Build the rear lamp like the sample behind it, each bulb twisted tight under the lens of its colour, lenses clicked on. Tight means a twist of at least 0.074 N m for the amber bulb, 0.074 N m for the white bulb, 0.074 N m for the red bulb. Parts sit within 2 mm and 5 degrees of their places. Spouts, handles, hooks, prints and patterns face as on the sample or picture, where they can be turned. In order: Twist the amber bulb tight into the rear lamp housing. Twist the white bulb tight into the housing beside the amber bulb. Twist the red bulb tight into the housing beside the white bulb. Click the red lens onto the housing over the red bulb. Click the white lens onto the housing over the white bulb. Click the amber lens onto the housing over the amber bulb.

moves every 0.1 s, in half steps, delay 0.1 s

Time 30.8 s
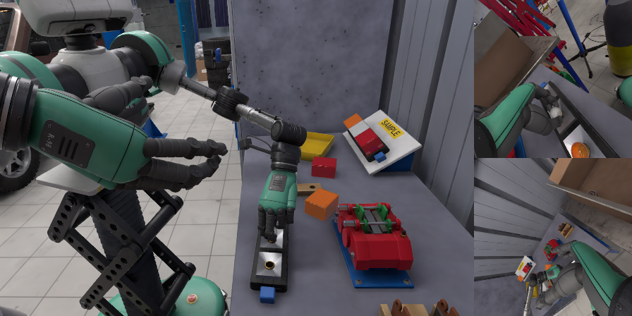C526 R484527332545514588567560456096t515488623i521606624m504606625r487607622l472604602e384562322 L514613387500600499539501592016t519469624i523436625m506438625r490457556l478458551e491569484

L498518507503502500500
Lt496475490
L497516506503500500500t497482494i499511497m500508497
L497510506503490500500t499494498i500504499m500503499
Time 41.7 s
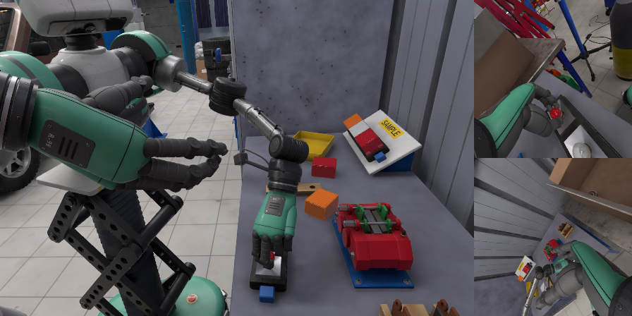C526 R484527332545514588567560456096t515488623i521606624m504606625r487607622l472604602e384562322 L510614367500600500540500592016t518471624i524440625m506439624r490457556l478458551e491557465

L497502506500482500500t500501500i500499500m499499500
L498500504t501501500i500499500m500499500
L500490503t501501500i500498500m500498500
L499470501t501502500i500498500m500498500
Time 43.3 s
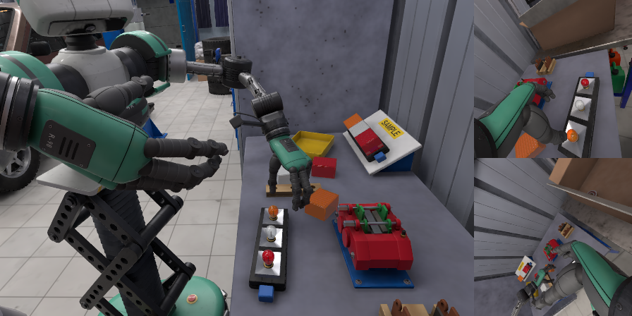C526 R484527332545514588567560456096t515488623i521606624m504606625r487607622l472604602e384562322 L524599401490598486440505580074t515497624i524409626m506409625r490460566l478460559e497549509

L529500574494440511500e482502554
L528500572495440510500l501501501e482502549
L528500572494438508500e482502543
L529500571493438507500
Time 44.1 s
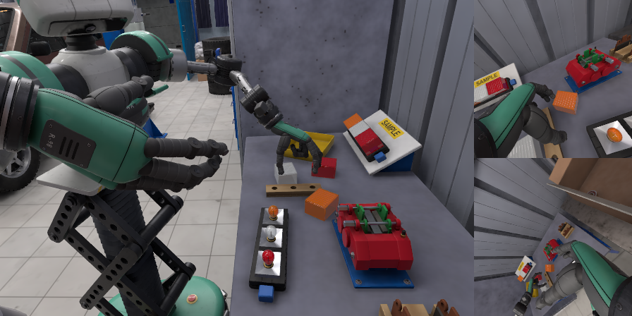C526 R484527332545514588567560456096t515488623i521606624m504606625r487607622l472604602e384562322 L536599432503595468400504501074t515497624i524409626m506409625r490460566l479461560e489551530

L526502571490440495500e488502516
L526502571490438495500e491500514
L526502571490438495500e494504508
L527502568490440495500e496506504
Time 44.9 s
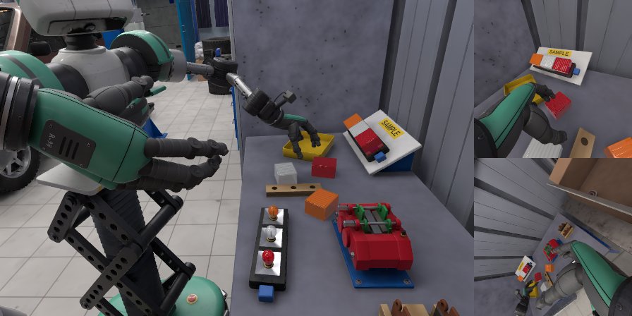C526 R484527332545514588567560456096t515488623i521606624m504606625r487607622l472604602e384562322 L548600461537588471433504426074t515497624i524409626m506409625r490460566l479461560e485553535

L520500549493454495500
L515502535494468497500
L509500522496480498500e504496496
hold
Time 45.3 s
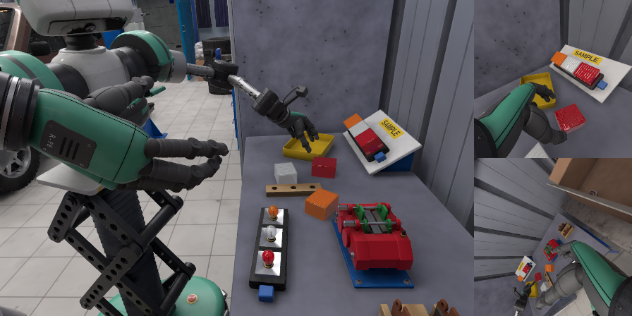C526 R484527332545514588567560456096t515488623i521606624m504606625r487607622l472604602e384562322 L553600472548586481463500407074t515497624i524409626m506409625r490460566l479461560e485555534

hold
L500500500
hold
L501504499
L507516496
L515530492501498499500
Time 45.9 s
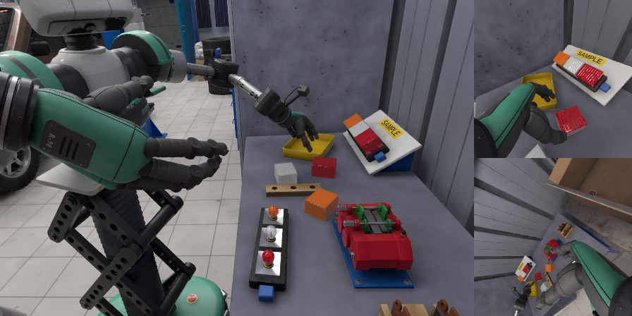C526 R484527332545514588567560456096t515488623i521606624m504606625r487607622l472604602e384562322 L554600473548586482465500406074t515497624i524409626m506409625r490460566l479461560e485554533

L522546488
L526554487t500495500i500503500m500505500
L527554489500500500500
L524548491i500503500m500505500
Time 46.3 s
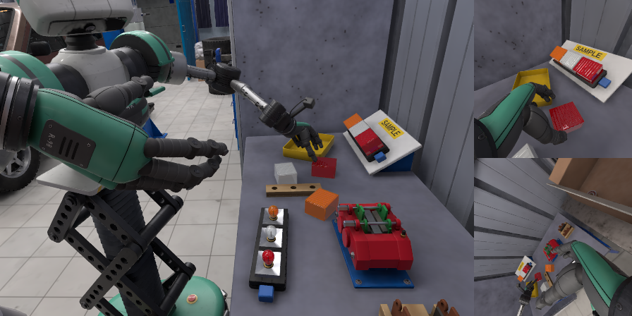C526 R484527332545514588567560456096t515488623i521606624m504606625r487607622l472604602e384562322 L558609471549586483466501406072t515497624i524409626m506409625r490460566l479461560e487558529

L519538494t500496500i500503500m501505500
L512522495t500496500i500503500m501505500
L503510497t500496500i500503500m500505500
Lt500496500i500504500m500505500
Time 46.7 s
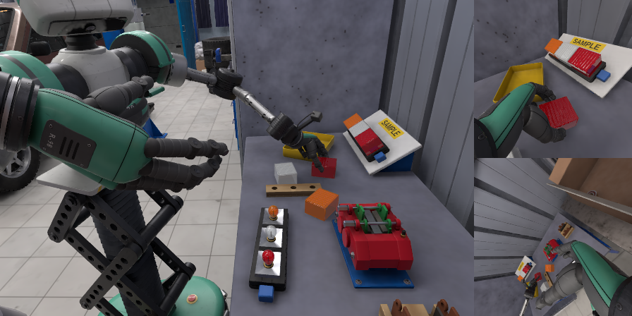C526 R484527332545514588567560456096t515488623i521606624m504606625r487607622l472604602e384562322 L563618469548586483466500406061t515491624i524413626m507416625r490460566l479461560e488562524

Lt500496500m500499500
Lt500501500i500504500m500499500
Li500504500
Lt500494500i500502500m500504500
Lt501476497i499510499m499512498r500500497l500500498
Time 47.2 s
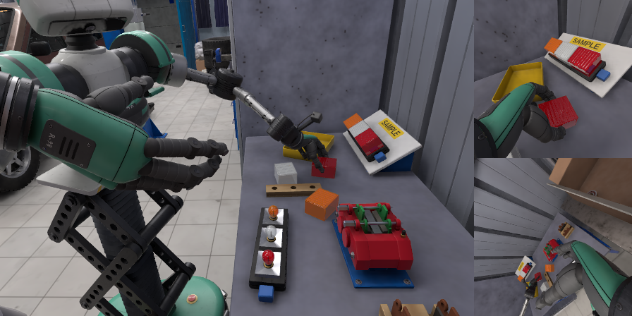C526 R484527332545514588567560456096t515488623i521606624m504606625r487607622l472604602e384562322 L563618469549586483466500406058t515490625i524417626m507416625r490460566l479461560e488562524

Lt503460490i498518497m499519495
L501492501t503456487i498522496m499521494r500500497l501500497
L501476501t504456486i498524496m500523494r500500497l501499497e504486504
L501450501r500500497e507476507
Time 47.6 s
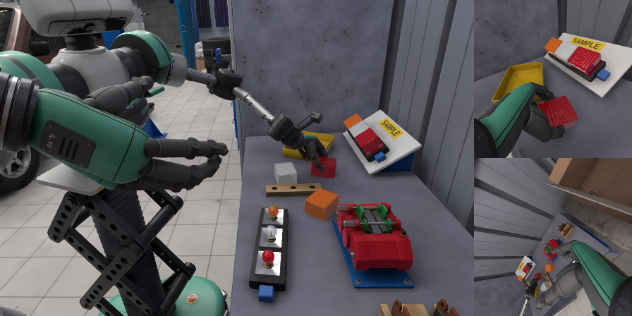C526 R484527332545514588567560456096t515488623i521606624m504606625r487607622l472604602e384562322 L563618469548586483466500406053t515486624i523418626m506418625r490460564l479461558e488562524

L500422500i499524495r500500497l501500498
L495408488500504500500m499523493r500500497l500500498
L483412469500512500500
L471432445500522500500r500499497l500500498
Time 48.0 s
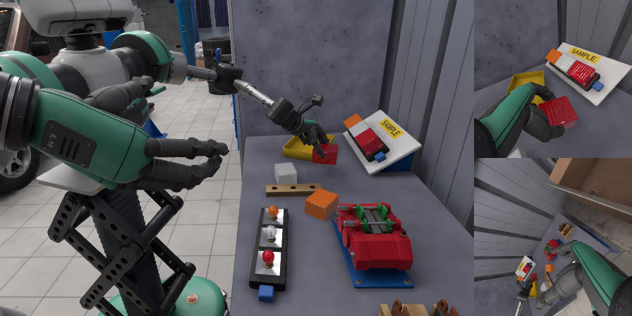C526 R484527332545514588567560456096t515488623i521606624m504606625r487607622l472604602e384562322 L562603468548586482465500406053t515486625i524419626m507419625r490460560l479461555e489557526

L460466423500532500500e509490486
L452490409500538500500t504456485r500499498l500499498e511498479
L448500404500538500500e511504474
L448500404500538500500e511508471
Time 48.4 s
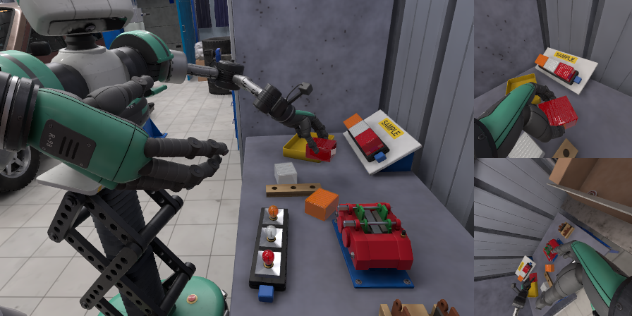C526 R484527332545514588567560456096t515488623i521606624m504606625r487607622l472604602e384562322 L556594456544586474449500414053t515486625i524419625m506419625r490459558l479461553e491554524

L449496406500540500500r499499499l500499499e510506469
L448500404500540500500e510506466
L448498404499540501500e512506462
L449500406499540501500r500498499e510506461
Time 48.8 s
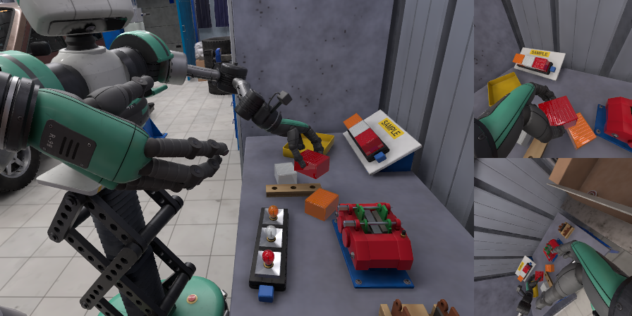C526 R484527332545514588567560456096t515488623i521606624m504606625r487607622l472604602e384562322 L543595432534586462424501435053t515486624i524419625m506419625r490458556l478459551e493556517

L451500404500540500500e510506458
L451496404500538500500e509504454
L449498406500538500500e509504451
L451498404500540500500e507502451
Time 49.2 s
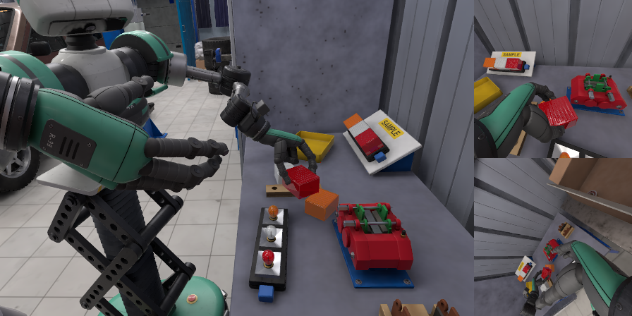C526 R484527332545514588567560456096t515488623i521606624m504606625r487607622l472604602e384562322 L533595413523586454410501457053t515486624i524419625m506419625r490457556l478459551e495557508

L451500404499540501500e505502449
L451498404499538501500e504500445
L449500406500538500500e503500443
L452500406499538499500e500500443
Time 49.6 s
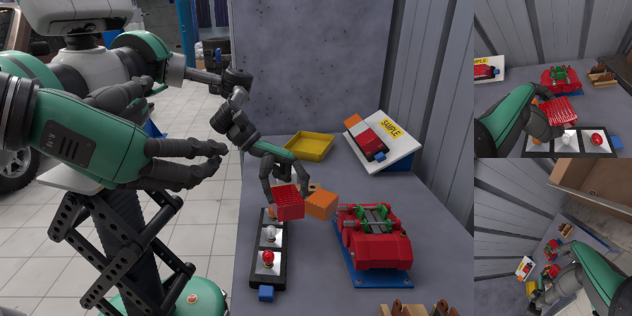C526 R484527332545514588567560456096t515488623i521606624m504606625r487607622l472604602e384562322 L522595392508586450401500484053t515486624i524419625m506419625r490457556l478459551e497558496

L455504411497536500500e497500446
L464514430499528501500
L478528461500518500500
L492532485
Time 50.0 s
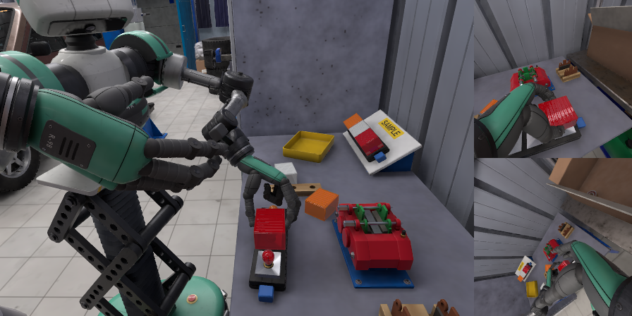C526 R484527332545514588567560456096t515488623i521606624m504606625r487607622l472604602e384562322 L511596371493586449401500513053t515486624i524419625m506419625r490457556l478459551e496558484

L499518499
hold
hold
L501500501
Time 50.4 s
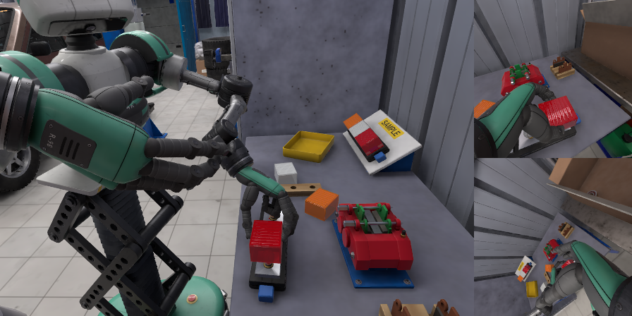C526 R484527332545514588567560456096t515488623i521606624m504606625r487607622l472604602e384562322 L510601369492586449401500516053t515486624i524419625m506419625r490457556l478459551e495560483

L501506501
L501518504t506456485i497523495
L501532504
L500542503
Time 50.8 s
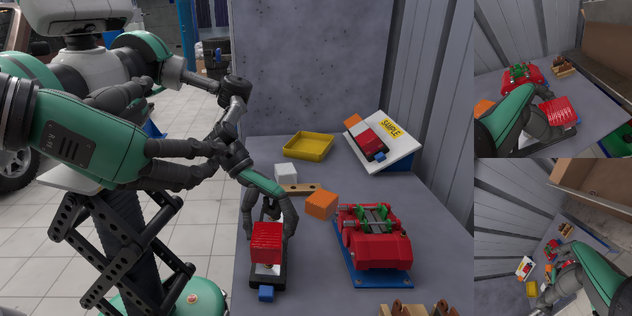C526 R484527332545514588567560456096t515488623i521606624m504606625r487607622l472604602e384562322 L510602369492586449401500516053t515486624i524419625m506419625r490457556l478459551e495561483

L500538500
L499528501e496508501
L501520501t502456486e499504501
L500516500e499504501
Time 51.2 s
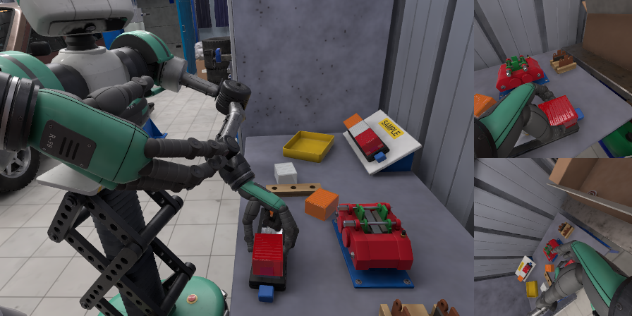C526 R484527332545514588567560456096t515488623i521606624m504606625r487607622l472604602e384562322 L510610370492586449401500516052t517486624i523418625m506419625r490457556l478459551e493564483

L499514501
hold
hold
L500520500
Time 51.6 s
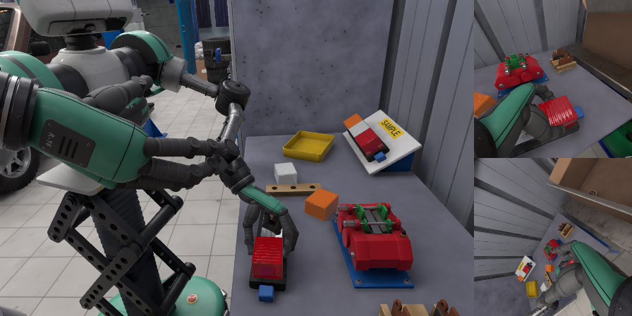C526 R484527332545514588567560456096t515488623i521606624m504606625r487607622l472604602e384562322 L510612370492586449401501516053t516486625i523418625m506419625r490457556l478459551e493565483

L499530501
L499540501t503456485i499522496
L499550501
L499550501
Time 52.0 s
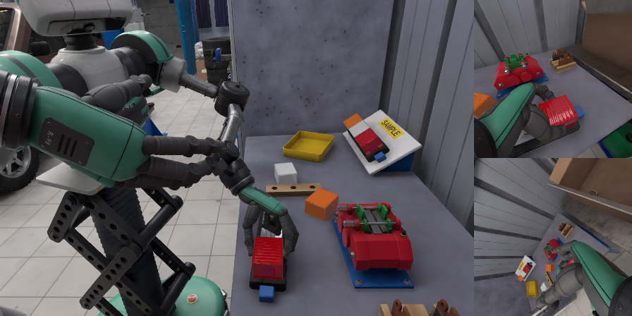C526 R484527333545514588567560456096t515488623i521606624m504606625r487607622l472604602e384562322 L510613370493585448401502517052t518486624i524418625m507419625r490457556l478459551e493566484

L499544501
L500530500
L500514500
L500502500e503492497
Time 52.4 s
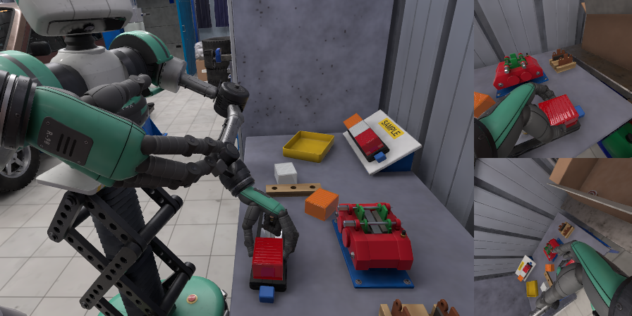C526 R483527333545514588567560456096t515488623i521606624m504606625r487607622l472604602e384562322 L510613370493585447401502517052t519486624i525418625m507419624r490457556l478459551e493566484

L500492500503498503500e506488497
L499490501
L500488500
L500488500
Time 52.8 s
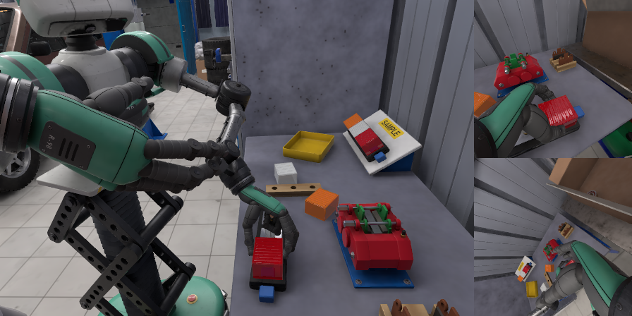C526 R484527332545514588567560456096t515488623i521606624m504606625r487607622l472604602e384562322 L510612370492586449401500516053t516486624i524418625m506419625r490457556l478459551e493565483

Lt504456486
L499494501
hold
hold
L500502500t503472494i499514498m500514497
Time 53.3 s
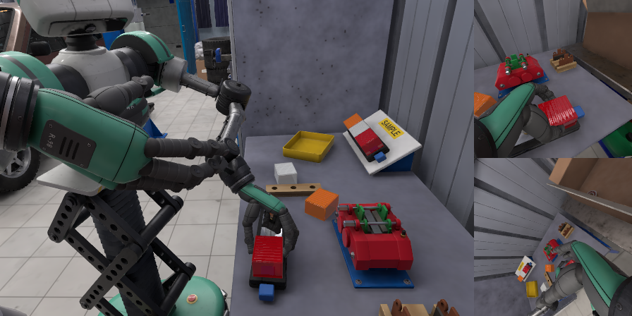C526 R484527332545514588567560456096t515488623i521606624m504606625r487607622l472604602e384562322 L510611370492586449401500516053t516486624i524418625m506419625r490457556l478459551e493564483

L500506500t500495500i500502500m500503500
L499504501t500501500i500499500m500499500
L500494503t500501500i500498500m500498500
L500478503t500501500i500498500m500498500
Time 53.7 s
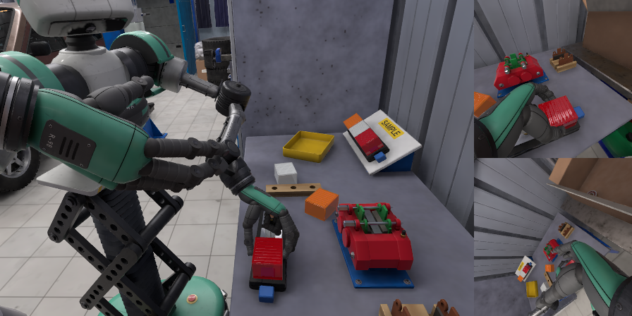C526 R484527332545514588567560456096t515488623i521606624m504606625r487607622l472604602e384562322 L510612369492586449401500516055t516488624i524418625m506418625r490457556l478459551e493565483

L501460507t500501500i500497500m500498500
L506446530500498500500t500507499i500493500m500493500r500502502l500501501
L511444557500496500500t500511499i500489500m500489500r500501504l500501503e516470556
L517464584500496500500t499508500i500493500m500492500r500502507l501503504e512476578
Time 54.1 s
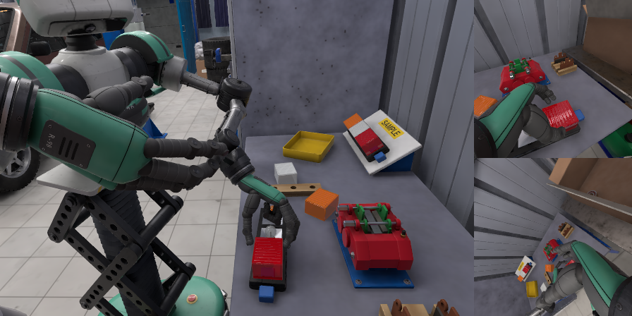C526 R484527332545514588567560456096t515488623i521606624m504606625r487607622l472604602e384562322 L511605372492585449401500515062t516491624i524413625m506414625r490457556l478459551e495562486

L521486600500494500500i500498500m500497500l501501505e503486595
L519500607501494501500i500503500m500502500r500500504e494492600
L520502606501494501500t500499500r500500502l501500503e485488600
L520504606500494503500r500500502l500500502e478486601
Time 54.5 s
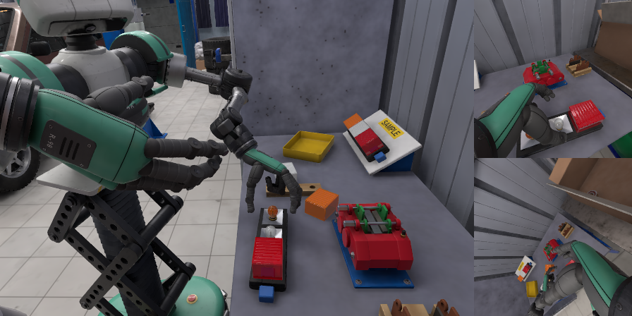C526 R484527332545514588567560456096t515488623i521606624m504606625r487607622l472604602e384562322 L515600392495586448401501511077t515499624i524407625m506407625r490459563l479461556e496558505

L520502606500494503500t500499500l500500502e471482599
L520502606501494501500r500500502e464478597
L520500606500494500500r500501501l500500501e457474593
L520502606500494500500r500501501e452472590
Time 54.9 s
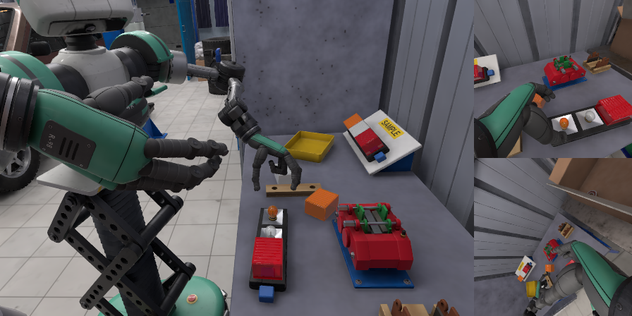C526 R484527332545514588567560456096t515488623i521606624m504606625r487607622l472604602e384562322 L519600414497585448400500507074t515498624i524409625m506409625r490459565l478461559e490555526

L520502606501494501500e446470584
L522500604501494501500e441466578
L522500604500494500500e436462572
L520502606500494500500
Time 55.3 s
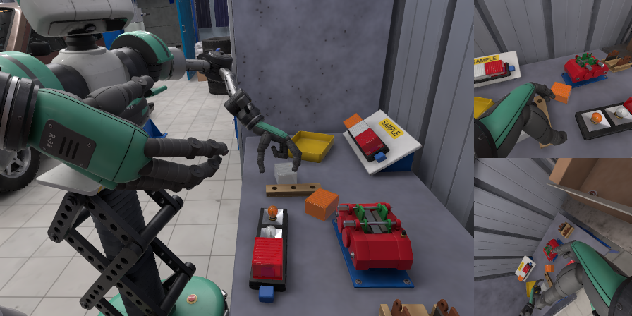C526 R484527332545514588567560456096t515488623i521606624m504606625r487607622l472604602e384562322 L524600437499586448400500502074t515498624i524409625m506409625r490460566l478461559e478548545

L520502606501494501500
L521502603501494501500
L520500596500494500500
L516500577500496500500
